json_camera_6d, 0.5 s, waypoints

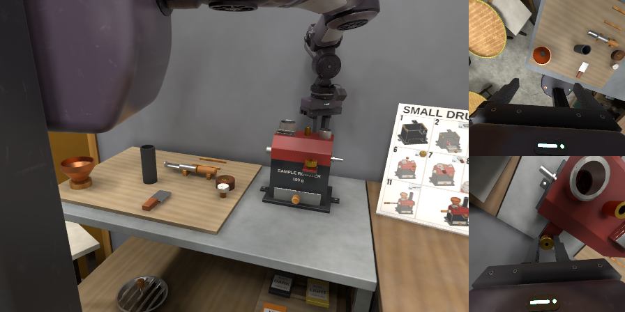R 245 -53 957, -2 93 36, -94 11 -33, 26. L -414 -224 801, -2 93 36, 100 4 -5, 110. Base. Camera 439, 2 -93 -36
{"right": {"position": [0.245, -0.053, 0.957], "rotation": [0.352, 0.344, -0.870, -0.936, 0.112, -0.334], "gripper": 0.026}, "left": {"position": [-0.414, -0.224, 0.801], "rotation": [0.064, -0.356, 0.932, 0.998, 0.041, -0.053], "gripper": 0.110}, "base": [0.000, 0.000, 0.000]}

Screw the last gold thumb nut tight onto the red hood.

{"right": {"position": [0.246, -0.053, 0.954], "rotation": [-0.698, 0.245, -0.673, -0.716, -0.261, 0.648], "gripper": 0.021}, "left": {"position": [-0.414, -0.224, 0.800], "rotation": [0.064, -0.356, 0.932, 0.998, 0.040, -0.053], "gripper": 0.110}, "base": [0.000, 0.000, 0.000]}
